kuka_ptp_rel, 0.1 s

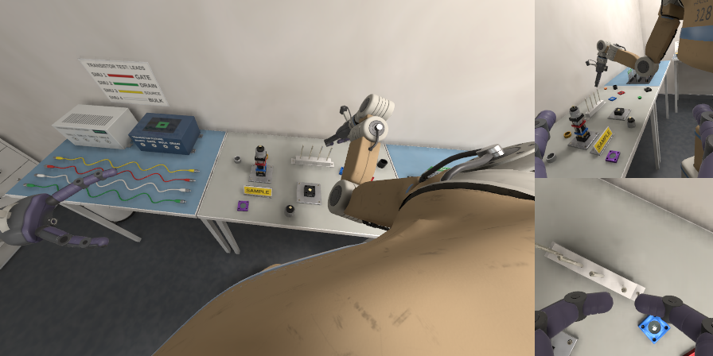R joints 24 5 46 100 1 -101 54, 406 -541 137, 39 -9 -92, -21 -98 0, 18, tips 0 -17 130, 0 17 131. L joints 58 44 -50 73 -79 58 101, 376 159 332, -23 -97 -7, -96 23 -12, 126, tips 0 75 146, 0 -74 147. Torso joints 637. Base. Camera 79 -36 646, 50 -29 -81, -50 -87 0

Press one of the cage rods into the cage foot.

R: PTP_REL {A1 -0.23, A2 -0.29, A3 0.39, A4 -1.77, A5 0.02, A6 2.15, A7 -0.40}
